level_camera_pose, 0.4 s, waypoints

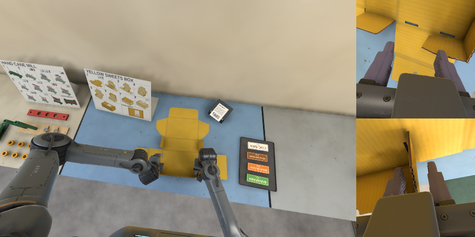R 127 890 3, -6 93 -37, 98 -1 -18, 36. L -117 839 65, 3 95 32, -8 32 -94, 63. Base. Camera 944, 0 93 36, 100 0 0
R532722251494593463598499482036 L471710266503595532492532406063 B500500500

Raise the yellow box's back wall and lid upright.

R532713256494596473599502487048
